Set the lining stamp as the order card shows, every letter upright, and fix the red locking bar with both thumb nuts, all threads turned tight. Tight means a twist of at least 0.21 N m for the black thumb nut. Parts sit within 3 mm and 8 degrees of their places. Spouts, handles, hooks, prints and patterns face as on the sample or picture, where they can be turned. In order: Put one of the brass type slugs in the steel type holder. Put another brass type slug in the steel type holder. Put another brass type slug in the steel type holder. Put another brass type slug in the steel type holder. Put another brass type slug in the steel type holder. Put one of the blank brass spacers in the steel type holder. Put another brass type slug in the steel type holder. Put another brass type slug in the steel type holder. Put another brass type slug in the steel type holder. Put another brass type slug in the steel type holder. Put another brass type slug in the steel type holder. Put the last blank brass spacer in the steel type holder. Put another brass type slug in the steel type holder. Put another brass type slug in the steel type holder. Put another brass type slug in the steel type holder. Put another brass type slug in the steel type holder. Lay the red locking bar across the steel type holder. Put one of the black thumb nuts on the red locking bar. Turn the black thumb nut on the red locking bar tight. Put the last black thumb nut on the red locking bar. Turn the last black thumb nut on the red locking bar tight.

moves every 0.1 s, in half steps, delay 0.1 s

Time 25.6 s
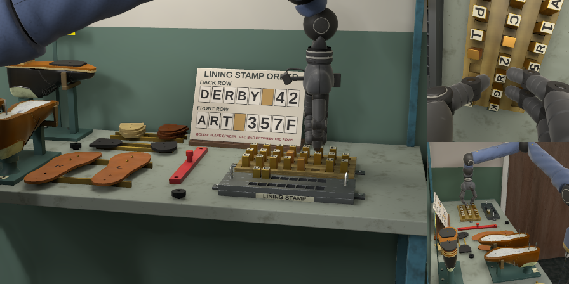C515 R559606652500600499515501599023t500477677i515522678m485522678e515488555

R500526500
R498526498502500500500
R498520498
R497508497
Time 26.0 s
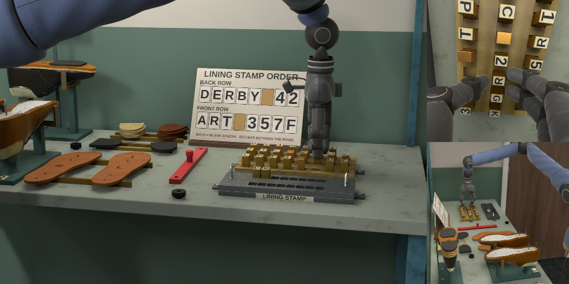C515 R560611652500600500517500599023t500477677i515522678m485522678e516492555

hold
hold
hold
R498498498500494500500t500505500i500496500m500495500
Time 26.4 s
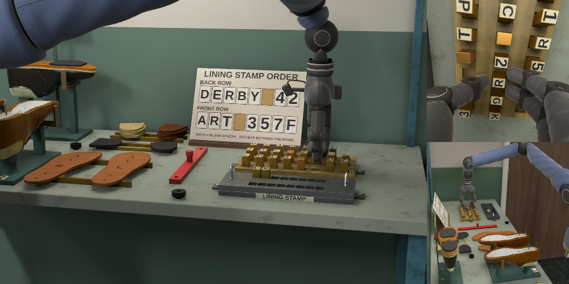C515 R559612652500600500517500599023t500477677i515522678m485522678e516492555

R498500498500488500500t500506500i500495500m500494500
R496500499500486500500t500506500i500495500
R496498499500488500500t500506500i500495500m500494500
R498496498500492498500t500502499i500499500m500498499
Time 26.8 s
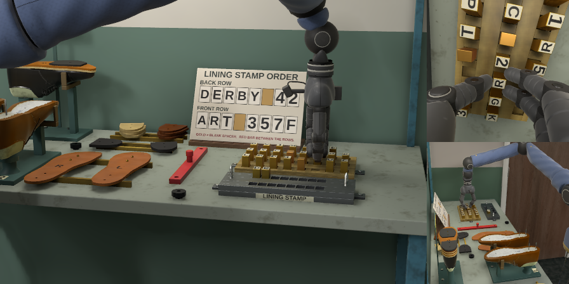C515 R559612652500600500508500600014t500482678i515518678m485518679e516491556

R498498498t500505498i500497499m500496498
R498498498500500500500t500507496i500496498m500493497
R498496498
R496490499t500506498
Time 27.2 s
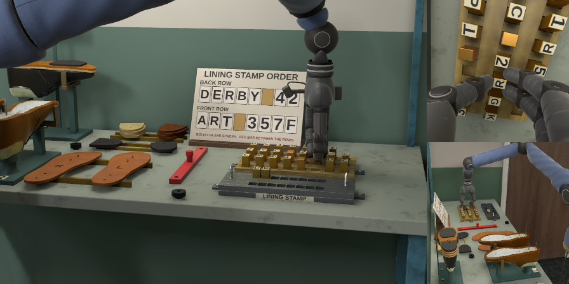C515 R560613652500600500507500600012t500483676i515517678m485518678e516491556

R496480499t500505499i500498500m500494498
R497464497i500499500
R497454495500496500500
R490452490500472500500t500505498m500493498
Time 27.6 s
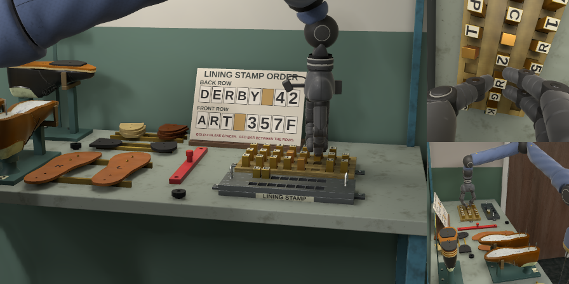C515 R559607652500600500505500600012t500483677i515516678m485518679e515488555

R482458480500446500500t500506498
R474474468500422498500t500506497i500498499m500492497e482458480
R469490462502402498500t500507497e481456477
R468494460502394500500e478456479
